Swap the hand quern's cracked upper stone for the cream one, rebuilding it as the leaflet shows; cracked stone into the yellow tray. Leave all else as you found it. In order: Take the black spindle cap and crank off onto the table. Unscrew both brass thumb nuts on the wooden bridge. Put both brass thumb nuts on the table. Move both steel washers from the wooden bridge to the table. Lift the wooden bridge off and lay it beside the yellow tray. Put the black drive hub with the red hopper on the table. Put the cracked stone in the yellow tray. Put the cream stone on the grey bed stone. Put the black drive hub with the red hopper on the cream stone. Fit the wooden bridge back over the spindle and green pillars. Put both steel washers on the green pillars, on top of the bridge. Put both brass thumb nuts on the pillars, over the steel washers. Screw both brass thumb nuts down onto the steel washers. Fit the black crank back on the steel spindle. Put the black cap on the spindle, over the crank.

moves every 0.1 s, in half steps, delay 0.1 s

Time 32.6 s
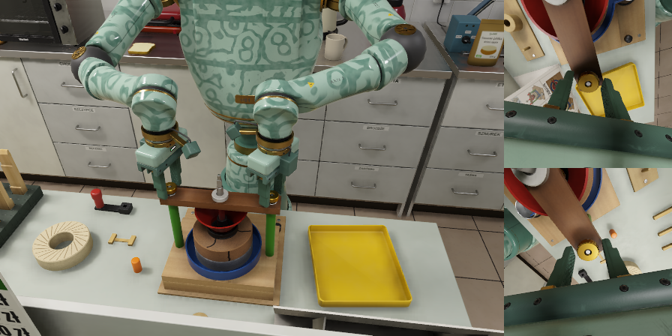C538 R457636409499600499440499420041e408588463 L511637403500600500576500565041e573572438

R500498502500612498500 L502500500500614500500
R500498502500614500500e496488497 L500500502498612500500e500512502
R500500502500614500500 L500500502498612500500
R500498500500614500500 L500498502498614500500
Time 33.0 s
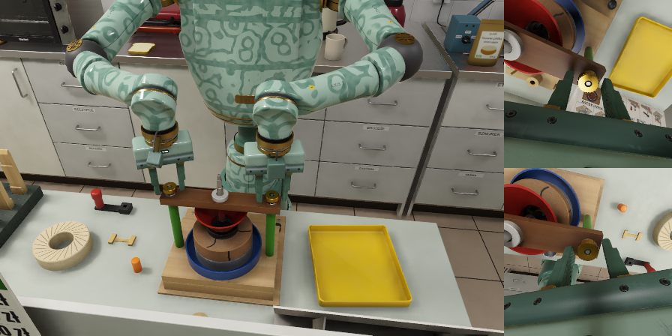C538 R457636409499600500400499491041e407585462 L511638403500600500599500488041e573575439

R500498500498614500500 L500498500500614500500
R500498502498614500500 L500498500500614500500
R500500502500614498500 L500500502498614500500
R502498500500614498500 L500500502498614500500
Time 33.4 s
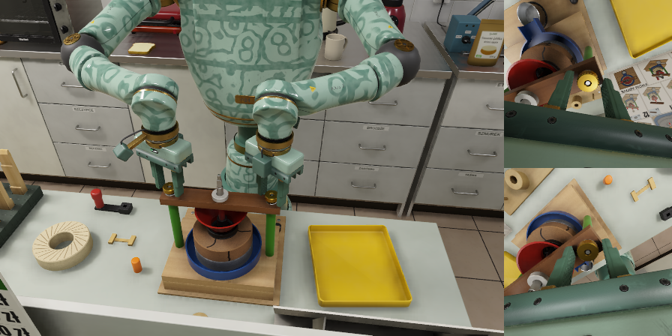C538 R457636409499600500420499560041e406582461 L511637402500600501565501424041e573579439

R502498502500606500500 L500500502498606498500
R500498502500566500500 L500500500500566500500
R498500502500524500500e498504502 L500500500500524500500
L500498500500504500500
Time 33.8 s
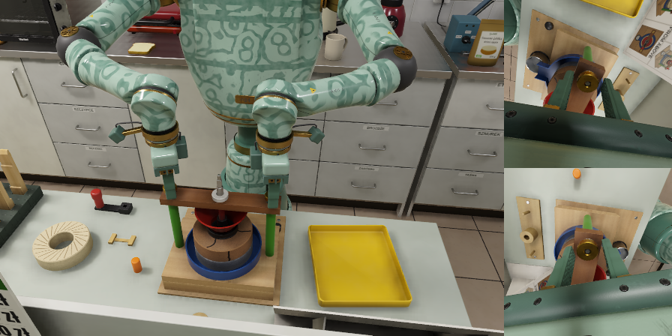C538 R457636409500600501478499598041e405579460 L511638402500600500500500400041e572582440

R500500500498500500460 L498498502500500500460
hold
hold
hold
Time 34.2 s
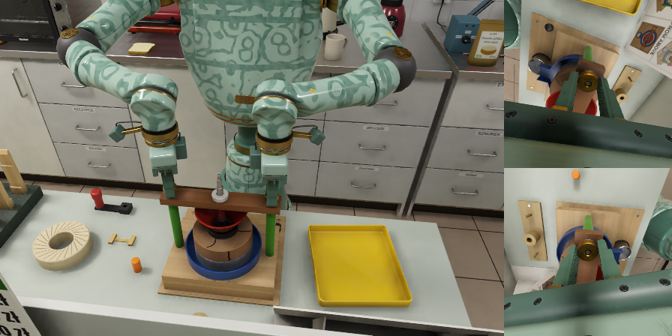C538 R457636409500600500479500598028e405579461 L511637403500600500499500400028e572582440

R500498502500492500500 L502500500500492500500
R500498502500454500500 L502498500500454500500
R500498502502412500500 L502498500500412500500
R500498502502390500500 L500498500500390500500
